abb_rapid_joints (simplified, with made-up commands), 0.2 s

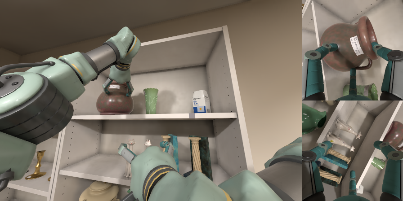R joints 128 8 -74 128 84 -114 136, 409 118 123, 88 47 -6, 6 3 100, 116, tips 0 -66 147, 57 33 147, -57 33 147. L joints 154 10 -105 33 -149 117 0, 537 305 389, 74 57 -35, 28 21 94, 93, tips 0 57 146, 43 -25 146, -50 -27 146. Torso joints 500. Camera 108 22 227, 95 24 21, 25 -97 0
T_ROB_R: MoveAbsJ [128.4,8.4,-74.1,127.8,84.4,-114.3,135.7], v10, fine, tool0;
T_ROB_R: g_MoveTo 115.6;
T_ROB_R: Set_thumb [0.0,-65.6,146.7];
T_ROB_R: Set_index [57.0,32.6,146.7];
T_ROB_R: Set_middle [-57.3,33.1,146.7];
T_ROB_L: MoveAbsJ [154.1,9.6,-104.9,33.4,-149.0,116.8,-0.3], v10, fine, tool0;
T_ROB_L: g_MoveTo 92.5;
T_ROB_L: Set_thumb [0.0,56.7,146.4];
T_ROB_L: Set_index [43.2,-24.6,146.4];
T_ROB_L: Set_middle [-49.5,-26.9,146.3];
Set_torso [499.8];

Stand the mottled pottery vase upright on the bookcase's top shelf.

T_ROB_R: MoveAbsJ [128.6,8.3,-74.1,127.7,84.5,-114.3,135.7], v10, fine, tool0;
T_ROB_R: g_MoveTo 115.4;
T_ROB_R: Set_thumb [0.0,-65.8,146.6];
T_ROB_R: Set_index [56.5,33.4,146.6];
T_ROB_R: Set_middle [-56.8,32.8,146.8];
T_ROB_L: MoveAbsJ [153.3,10.0,-104.6,33.3,-149.3,115.6,0.5], v30, fine, tool0;
T_ROB_L: g_MoveTo 95.0;
T_ROB_L: Set_thumb [0.0,51.1,146.4];
T_ROB_L: Set_index [47.4,-27.1,146.3];
T_ROB_L: Set_middle [-52.4,-31.3,146.3];
